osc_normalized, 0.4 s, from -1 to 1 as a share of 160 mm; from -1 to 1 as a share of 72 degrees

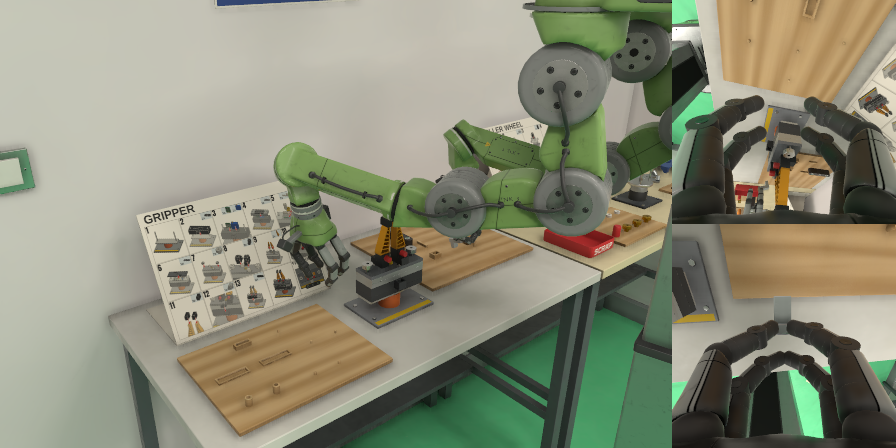R 400 -192 146, -3 -12 -99, -26 -96 12, 5, tips 19 -11 146, 18 10 146, -18 5 145, -18 -5 145. L 511 223 189, -2 -26 -97, 100 -5 0, 39, tips 18 27 147, 18 -28 147, -18 -27 146, -18 27 147. Base. Camera -190 1054 762, 57 -72 -40, -78 -62 -2

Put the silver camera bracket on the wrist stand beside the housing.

[-0.020, 0.689, 0.105, 0.014, -0.096, 0.003, 1.00, 0.000, 0.000, 0.000, 0.000, 0.000, 0.000, 0.000, 0.000, 0.000, 0.000, 0.000, 0.000, 0.000, 0.002, 0.000, 0.000, 0.000, 0.000, 0.37, 0.000, 0.000, 0.000, 0.000, 0.000, 0.000, 0.000, 0.000, 0.000, 0.000, 0.000, 0.000, 0.000, 0.000, 0.000]
